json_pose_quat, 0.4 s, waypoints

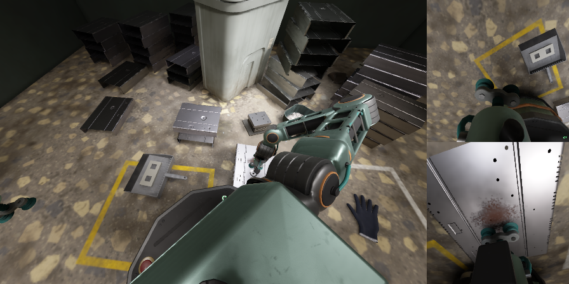R 213 -443 60, 0 0 -100, -76 -65 0, 0. L 481 320 396, 0 0 -100, 0 -100 0, 40. Camera 105 -45 812, 43 -35 -83, -63 -78 0
{"right": {"position": [0.213, -0.443, 0.060], "rotation": [0.001, 0.907, -0.421, 0.000], "gripper": 0.000}, "left": {"position": [0.481, 0.320, 0.396], "rotation": [0.000, -1.000, 0.000, 0.000], "gripper": 0.040}}

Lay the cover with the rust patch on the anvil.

{"right": {"position": [0.213, -0.442, 0.044], "rotation": [0.002, 0.907, -0.420, 0.001]}, "left": {"position": [0.481, 0.320, 0.395]}}
